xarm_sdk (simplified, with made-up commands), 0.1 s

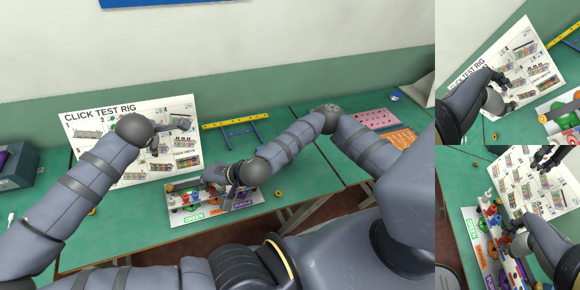R 351 181 104, 0 2 -100, 76 64 1, 15, tips 15 32 124, 24 62 125, 7 62 125, -10 42 56, -22 41 51. L 477 330 222, 0 0 -100, -100 0 0, 32, tips 15 -23 124, 24 -70 125, 6 -70 126, -10 -40 66, -22 -39 59. Base. Camera 64 280 742, 57 -21 -79, -29 -96 5
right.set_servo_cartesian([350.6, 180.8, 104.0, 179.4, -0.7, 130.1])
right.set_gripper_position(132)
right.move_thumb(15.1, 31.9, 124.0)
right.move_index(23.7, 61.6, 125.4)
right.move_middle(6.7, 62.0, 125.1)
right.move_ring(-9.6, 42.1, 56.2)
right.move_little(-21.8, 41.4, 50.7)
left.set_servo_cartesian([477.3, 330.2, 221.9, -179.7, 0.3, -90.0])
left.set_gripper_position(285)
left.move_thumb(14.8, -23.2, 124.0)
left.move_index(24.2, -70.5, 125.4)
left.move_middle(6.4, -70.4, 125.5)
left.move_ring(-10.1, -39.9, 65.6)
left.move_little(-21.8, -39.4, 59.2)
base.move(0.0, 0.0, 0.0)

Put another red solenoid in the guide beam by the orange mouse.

right.set_servo_cartesian([350.0, 180.3, 106.8, 179.4, -0.7, 130.2])
right.set_gripper_position(4)
right.move_thumb(16.1, 31.9, 124.0)
right.move_index(23.7, 60.6, 125.4)
right.move_middle(6.7, 61.1, 125.1)
right.move_ring(-9.8, 41.9, 56.4)
right.move_little(-21.1, 40.6, 51.1)
left.set_servo_cartesian([477.4, 330.1, 222.0, -179.7, 0.4, -89.8])
left.set_gripper_position(287)
left.move_thumb(14.9, -23.0, 124.1)
left.move_index(24.2, -71.0, 125.3)
left.move_middle(6.2, -70.1, 124.7)
left.move_ring(-10.1, -40.0, 65.8)
left.move_little(-21.6, -39.3, 59.2)
base.move(-0.1, 0.0, 0.0)
